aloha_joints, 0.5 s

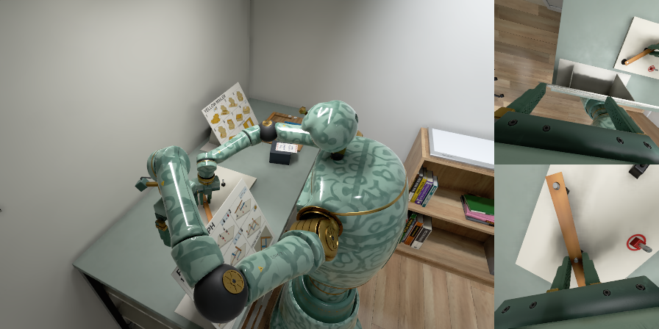R joints 97 3 -103 63 -113 84 82, 576 21 60, 8 8 -99, -71 -70 -12, 21. L joints 153 63 -117 108 164 -130 89, 417 343 345, 0 0 -100, 0 -100 0, 110. Torso joints 274. Base. Camera 59 696 937, 33 -71 -63, -90 -43 1
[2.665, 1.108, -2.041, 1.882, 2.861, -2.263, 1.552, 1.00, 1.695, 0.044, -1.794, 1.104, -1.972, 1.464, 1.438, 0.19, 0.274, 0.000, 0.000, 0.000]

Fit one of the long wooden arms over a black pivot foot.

[2.665, 1.108, -2.041, 1.882, 2.861, -2.263, 1.552, 1.00, 1.679, 0.043, -1.798, 1.101, -1.979, 1.450, 1.445, 0.00, 0.274, 0.000, 0.000, 0.000]
